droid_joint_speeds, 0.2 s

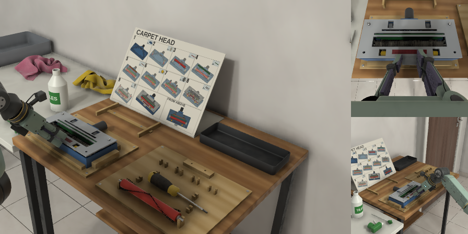R joints -119 75 72 138 99 75 -17, 570 255 61, 64 0 -77, 0 -100 0, 35. Torso joints 602. Base. Camera 20 -667 706, 68 55 -48, 65 -76 4

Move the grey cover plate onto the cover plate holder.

[0.04, 0.08, -0.14, -0.03, -0.13, 0.04, -0.02, 1.00, 0.000, 0.000, 0.000, 0.00]
